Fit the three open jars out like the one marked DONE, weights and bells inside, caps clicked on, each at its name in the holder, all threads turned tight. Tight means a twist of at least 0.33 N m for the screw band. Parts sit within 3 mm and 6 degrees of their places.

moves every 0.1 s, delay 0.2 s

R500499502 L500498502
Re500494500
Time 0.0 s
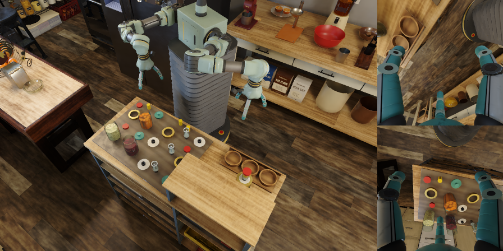C552 R436748533500600500558500419142t500418647i571541647m429541647e406707594 L572735466500600500442500581142t500582647i571459647m429459647e505677482

Re499483503
Re499470505
Re500464506
R501498501e503461504
Re505460504
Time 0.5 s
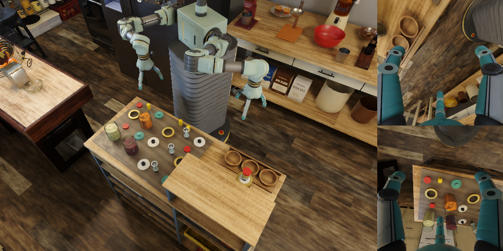C552 R436748533500600500558500419142t500418647i571541647m429541647e405702595 L572735466500600500442500581142t500582647i571459647m429459647e505677482

Re508459503
Re511459502
Re514459501
Re517460500
R500498502e517464499
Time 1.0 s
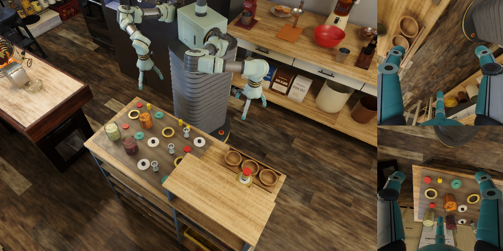C552 R436748533500600500558500419142t500418647i571541647m429541647e408684597 L572735466500600500442500581142t500582647i571459647m429459647e505677482

Re512477499
hold
hold
L500499501
hold
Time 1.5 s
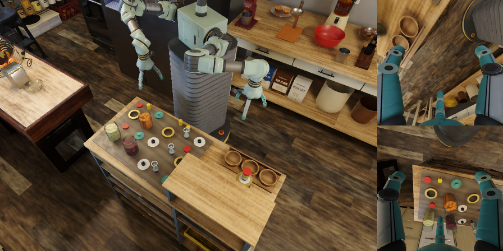C552 R436748533500600500558500419142t500418647i571541647m429541647e413671597 L573735466500600500442500581142t500582647i571459647m429459647e505677482

hold
Rt500504500i497498500m503498500 L501499502500498500500
Rt500512500i490494500m510494500 L501498502500496500500
Ri490494500m510494500 L500498502500492500500
Rt500510499i491495499m509495499 L500498502500489500500
Rt500506500i491495500m509495500 L500499502500485500500
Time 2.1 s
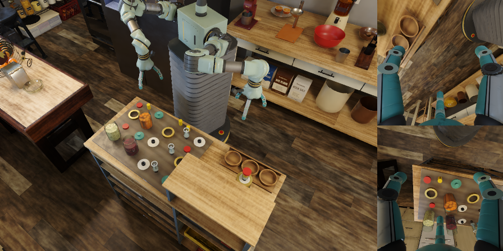C552 R436748533500600500558500419137t500423647i567538647m434538647e413671597 L573735466500600500440500580142t500582647i571459647m429459647e505677482

Rt500505500i490495500m510495500 L500499502499482500500
Rt500505500i490494500m510494500 L500499501499479500500
Rt500506500i490494500m510494500 L500498501500477500500
Rt500508500i490494500m510494500 L501498502500476500500
Rt500508500i490494500m510494500 L501498502500476500500
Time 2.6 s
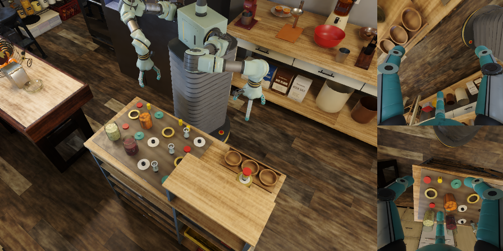C552 R436748533500600500558500419105t500436647i551530647m449530647e413671597 L572735466500600500424500566142t500582647i571459647m429459647e505676483

Rt500509500i490494500m510494500 L501498502500477500500
Rt500509500i490494500m510494500 L500498502500477500500
Rt500509500i489494500m511494500 L500498502500477500500
Rt500510500i489494500m511494500 L500499501499476500500
Rt500512500i489494500m511494500 L501499501500476500500
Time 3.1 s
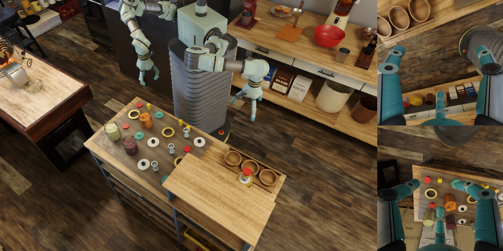C552 R436748533500600500558500419074t500449647i536521647m464521647e413671597 L572735466500600500407500536142t500582647i571459647m429459647e505674483

Rt500512500i495497500m505497500 L501499501500476500500
Rt500512500i495497500m505497500 L501498502500477500500
Rt500512500 L500498502500477500500
Rt500503499i493496498m507496498 L500498502500478500500
Rt500511495i483490492m517490492 L500499502500479500500
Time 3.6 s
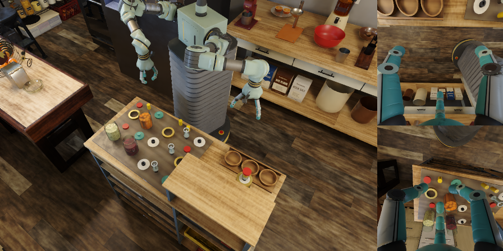C552 R436748533500600500558500419044t500466647i524514647m476514647e413671597 L573735465500600500400500502142t500582647i571459647m429459647e506673484

Rt500503499i496498499m504498499 L500499502499481500500
Rt500511497i491494495m509494495 L500499502499484500500
Rt500497503i509505504m491505504 L500498502500488500500
Rt500498502 L500498501500492500500
L500498501500495500500
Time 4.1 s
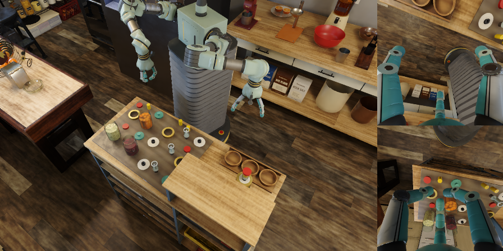C552 R436748533500600500558500419019t500477644i513508643m487508643e413671597 L572735466500600500404500473142t500582647i571459647m429459647e505672484

hold
hold
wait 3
R500498502 L501498503
R501497503 L501497504
hold
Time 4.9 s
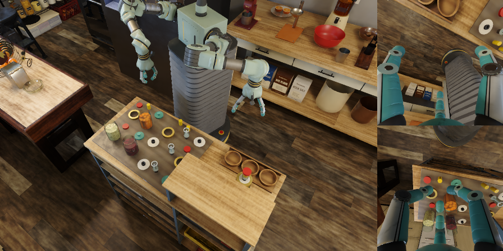C552 R436748533500600500558500419032t500475646i521512647m479512647e413671597 L572735465500600500406500465142t500582647i571459647m429459647e505671484

R501498503
hold
hold
hold
B503505506
B510515519
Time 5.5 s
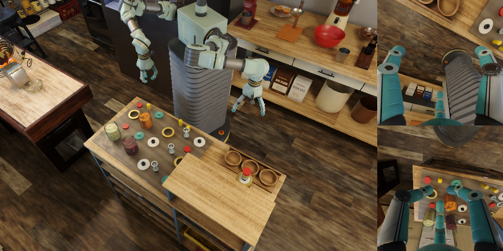C552 R436747533500600500558500419032t500475646i521512647m479512647e413671598 L572735466500600500406500465142t500582647i571459647m429459647e505671484

B519528536
B526539550
B530548560
B532553565
B533553565
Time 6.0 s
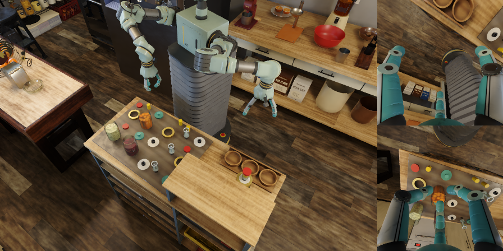C552 R445747511500600500567499426032t500475646i521512647m479512647e415671576 L588734459500600500410500456142t500582647i571459647m429459647e517672472

B530548561
B525540552
B519529538
B511517521
hold
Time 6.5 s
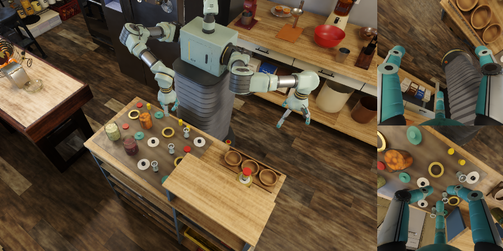C552 R472747468500600501581501441032t500475646i521512647m479512647e428670526 L622736447499600500422500438142t500582647i571459647m429459647e550671446

L497496504
hold
hold
hold
hold
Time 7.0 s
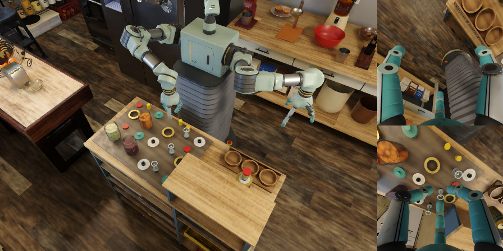C552 R474747466500600500582500443032t500475646i521512647m479512647e431670518 L625734448500600499423500436142t500582647i571459647m429459647e556671442

hold
hold
hold
hold
hold
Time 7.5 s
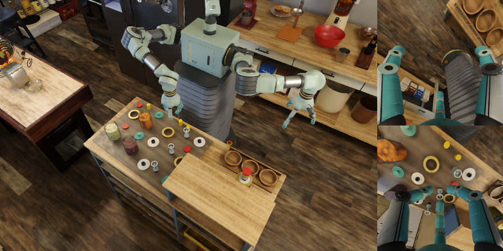C552 R475747464500600500582500443032t500475646i521512647m479512647e431671517 L626735447500600500423500436142t500582647i571459647m429459647e556671442

hold
R499497504500498500500
R496495508500496500500
R492493515500492500500
R488493520500489500500
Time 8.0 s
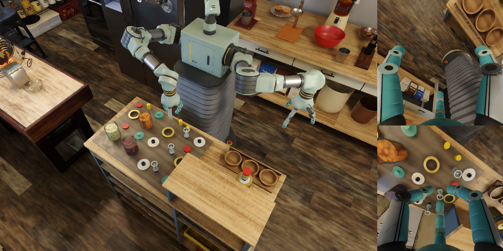C552 R475747465500600500583500444032t500475646i521512647m479512647e431671517 L626735447500600500423500436142t500582647i571459647m429459647e556671442

R485493526500484500500
R482494531500481500500
R480495535500478500500
R479497537500477500500
R478498538500476500500
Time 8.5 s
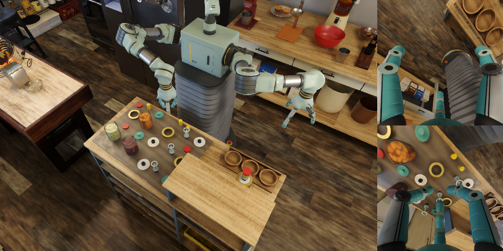C552 R469745474500600500592500461032t500475646i521512647m479512647e424670524 L626735447500600500423500436142t500582647i571459647m429459647e556671442

R478500538500476500500
R478505539500476500500
R478512538500476500500
R478523538501476500500
R478534537501477501500
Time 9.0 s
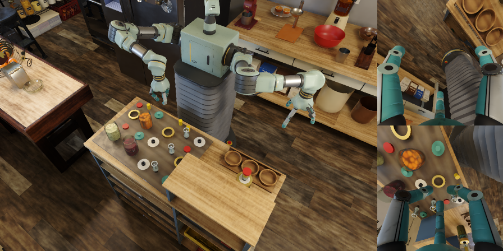C552 R460745489500600499600500495032t500475646i521512647m479512647e411673535 L626735447500600500423500436142t500582647i571459647m429459647e556671442

R481546535501479500500
R483554531500481500500
R487558524500485500500
R490558518500489500500
R494553512500493500500
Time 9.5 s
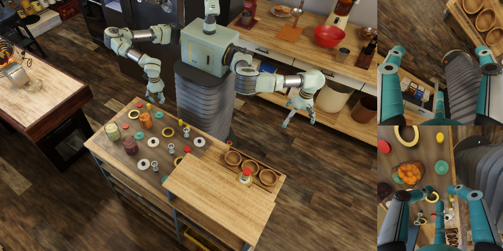C552 R452762503500600500597500526032t500475646i521512647m479512647e399688545 L626735447500600500423500436142t500582647i571459647m429459647e556671442

R496545508
R498534505
R499524503
R500514502
hold
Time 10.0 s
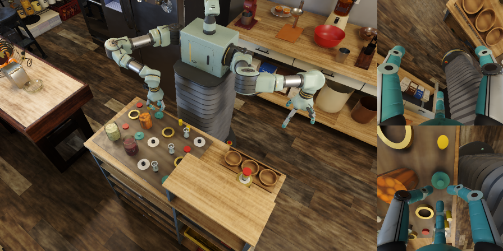C552 R449782507500600501594499534032t500475646i521512647m479512647e395706548 L626735447500600500423500436142t500582647i571459647m429459647e556671442

hold
hold
R500498502500499500500
hold
hold
R500499501
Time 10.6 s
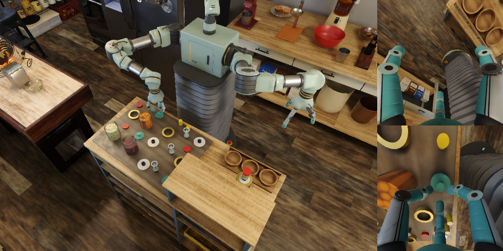C552 R449785507500600500594500534032t500475646i521512647m479512647e395709548 L626735447500600500423500436142t500582647i571459647m429459647e557671442

hold
hold
R500499500
hold
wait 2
R500506502
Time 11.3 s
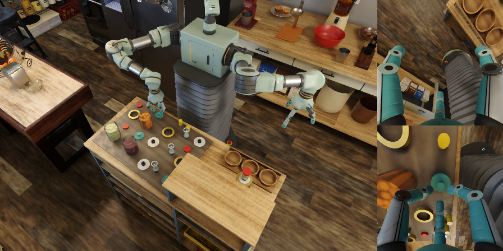C552 R449785506500600500594500535032t500475646i521512647m479512647e395709548 L626735447500600500423500436142t500582647i571459647m429459647e556671442

R499512502
R499520503
R499524502
R499522502
R500518501
R500510501
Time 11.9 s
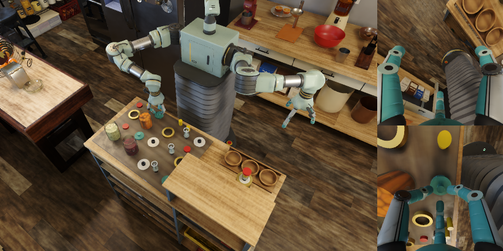C552 R449790507500600501594500535032t500475646i521512647m479512647e395713548 L626735447500600500423500436142t500582647i571459647m429459647e556671442

hold
hold
hold
Rt500504500i496498500m504498500
hold
Rt500504500i496498500m504498500
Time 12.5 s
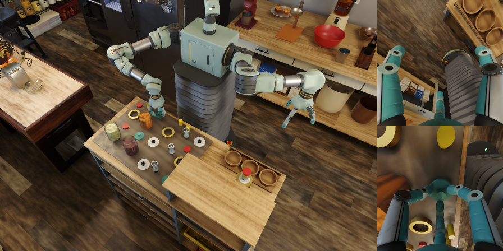C552 R449796507500600500594500535032t500475646i521512647m479512647e395717548 L626735447500600500423500436142t500582647i571459647m429459647e556671442

Rt500504500i496497500m504497500
Rt500504500i496497500m504497500
Rt500504500i495497500m504497500
Rt500504500i500501500m505498500
Rt500505500i501501500m505498500
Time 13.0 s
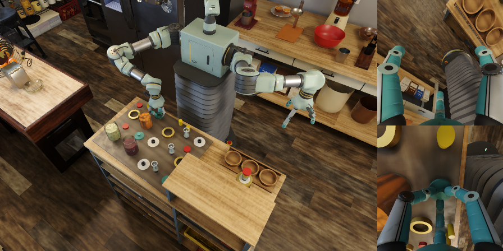C552 R449796507500600500594500535020t500482646i516509647m484509647e395717548 L626735447500600500423500436142t500582647i571459647m429459647e556671442

Rt500502499i495497498m504498498
Rt500506497i489494495m509495494
R500498502t500507496i488493494m510493493
R500493502t500508496i488494494m511493493
R500486502t500508496
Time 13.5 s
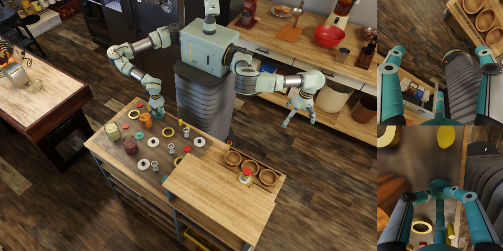C552 R449796507500600500594500535014t500484646i514508647m487507646e395717548 L626735447500600500423500436142t500582647i571459647m429459647e556671442

R499476501
R499467500
R497457498t500508496i487494494m511493494
R496448496t500510495i486493493m513492493
R493441493500499500500t500511494i484492491m514491491
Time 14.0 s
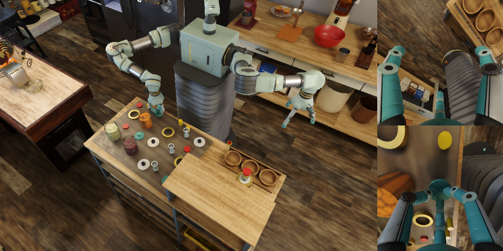C552 R449788506500600500594500535014t500485646i514507646m488507646e395712548 L626735447500600500423500436142t500582647i571459647m429459647e556671442

R490439491500498500500t500512494m515490491
R486443487500497500500e502464507
R482452483500496500500
R479467478500495500500
R475480475500495500500
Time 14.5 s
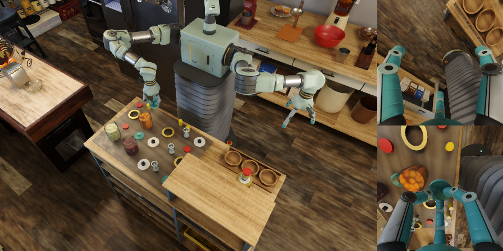C552 R445765502500600500593500537013t500485646i513508646m487507646e395695550 L626735447500600500423500436142t500582647i571459647m429459647e556671442

R474491473500495500500
R474496474500495500500
R479498479500496500500
R483498485499497501500
R490499492499498501500
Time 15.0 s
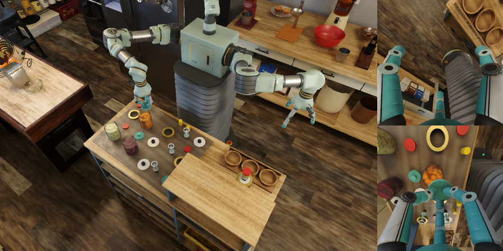C552 R435758491500600501590499543013t500485646i513508646m487507646e396692550 L626735447500600500423500436142t500582647i571459647m429459647e556671442

R495499497
hold
hold
Rm514489490
hold
R500500502
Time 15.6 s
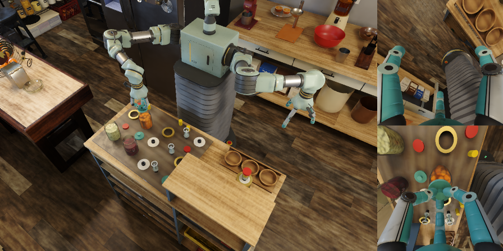C552 R431758488500600500589500546013t500485646i513508646m487507646e396693549 L626735447500600500423500436142t500582647i571459647m429459647e557671442

R501502502
R501504502
R501505502
R501506502
R500506502
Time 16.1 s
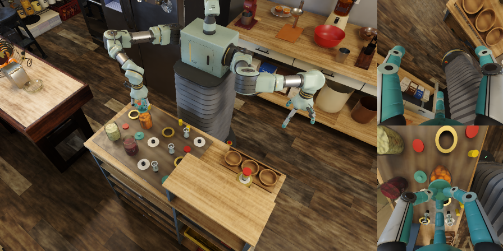C552 R432759488500600500589500545013t500485646i513508646m487506646e396694548 L626735447500600500423500436142t500582647i571459647m429459647e557671442

R500506502
R500506502
R500506502
R500506502
R500506502
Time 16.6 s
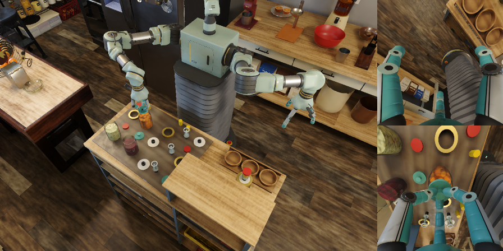C552 R432762488500600500589500546013t500485646i513508646m487506646e396696548 L626735447500600500423500436142t500582647i571459647m429459647e557671442

R500506501
R500506501
R500506501
R500506502
R500505502
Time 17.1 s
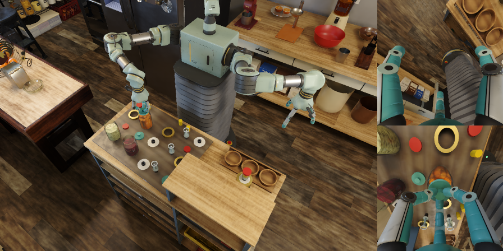C552 R432765488500600500589500545013t500485646i513508646m487506646e396698548 L626735447500600500423500436142t500582647i571459647m429459647e557671442

R500505502
R500506501
R500506501t499512494i486491492m514489491
R500506501
R500506501
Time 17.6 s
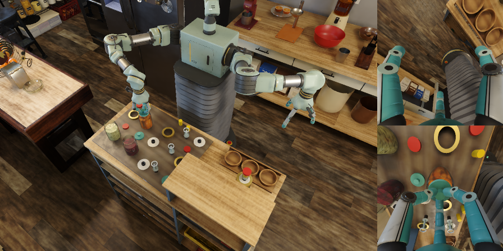C552 R432768488500600500589500546013t500485646i513508646m487506646e395700548 L626735447500600500423500436142t500582647i571459647m429459647e557671442

R500506502
R500506502
R500506502
hold
R500502501
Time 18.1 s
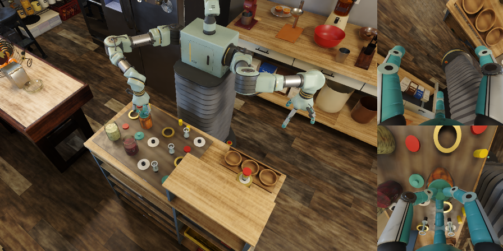C552 R432771488500600500589500545013t500485646i513507646m487506646e395702548 L626735447500600500423500436142t500582647i571459647m429459647e557671442

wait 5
R500498502
hold
hold
Rt499506497i493496497m508494496
Rt500499500i499500500m501500500
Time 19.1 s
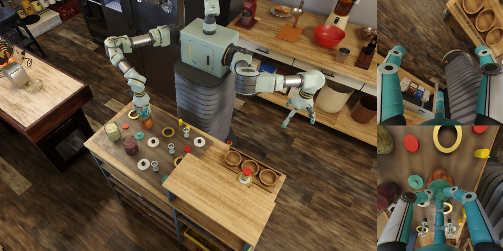C552 R432772488500600500589500545013t500485646i513507646m487506646e395703548 L626735447500600500423500436142t500582647i571459647m429459647e557671442

Rt500499500i501501500m499501500
Rt500498500i502501500m498501500
Ri502501499m498501499
Rt500499500
R500499502i502501500
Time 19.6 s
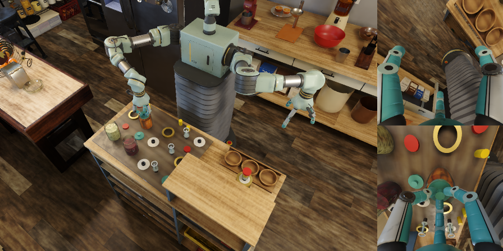C552 R432772488500600500589500545018t500482646i515508647m485507646e395703548 L626735447500600500423500436142t500582647i571459647m429459647e557671442

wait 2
Ri502501501
Rm499501501
R500498502
R500496502i503502501
R500493502m499501501
R500489501m499500500
R500486501m499500500
R500486501t500499500i499500500m499501500
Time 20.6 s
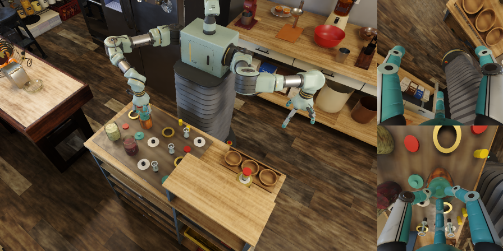C552 R432772488500600500589500545021t500482646i517510646m484508646e395702548 L626735447500600500423500436142t500582647i571459647m429459647e557671442

Ri499500500
Rt500499500
Rm500501500
Rt500499500
R500499502
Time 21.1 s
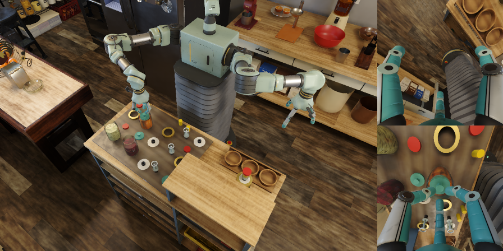C552 R432767488500600500589500545023t500481646i517510647m483509647e395700548 L626735447500600500423500436142t500582647i571459647m429459647e557671442

R500498501t500495500i504502500m496502500
R499495498500498500500t500495500m495503500
R496492493500496500500i504502500
R493491486500492500500
R490492479500489500500
R488494472500486500500
R486497468500484500500
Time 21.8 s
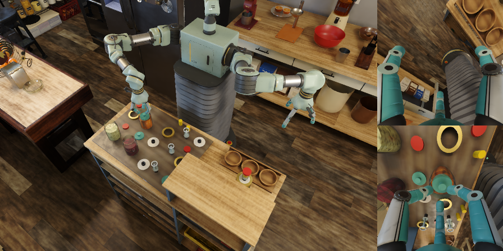C552 R431766486500600500587500549033t500475646i521512647m478512647e396699547 L626735447500600500423500436142t500582647i571459647m429459647e557671442

R486503468500484500500
R487510472500485500500
R490523477499488500500
R492535482499490500500
R494541487499493500500
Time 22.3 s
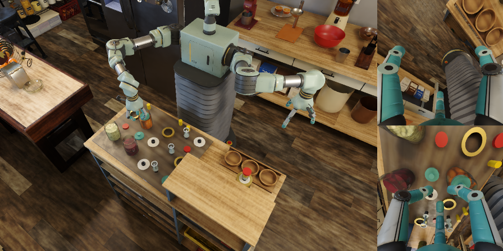C552 R426766473500600501575499566034t500475646i522512647m478512647e400703539 L626735447500600500423500436142t500582647i571459647m429459647e557671442

R496540492
R497532497499498501500
R499523500
R500513501
hold
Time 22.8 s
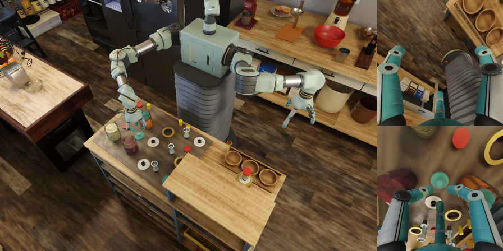C552 R423781467500600501568499574034t500475646i522512647m478512647e403715534 L626735447500600500423500436142t500582647i571459647m429459647e557671442

hold
hold
hold
R500505501
R500512502
R500520502
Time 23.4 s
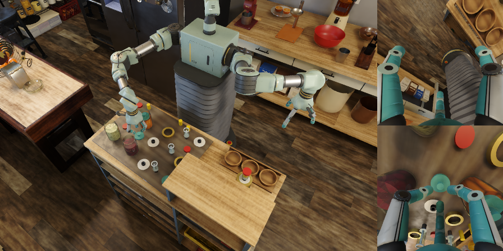C552 R423785467500600500568500574034t500475646i522512647m478512647e403717534 L626735447500600500423500436142t500582647i571459647m429459647e557671442

R499523502
R499522501
R499517501
R500510501
hold
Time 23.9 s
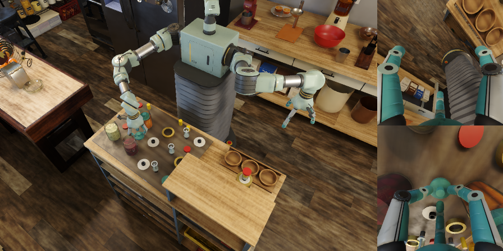C552 R423793467500600500568500574034t500475646i522512647m478512647e404723534 L626735447500600500423500436142t500582647i571459647m429459647e557671442

R500500502
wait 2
Rt500504500i495497500m504498500
hold
Rt500504500i495497500m504498500
Rt500504500i495497500m504497500
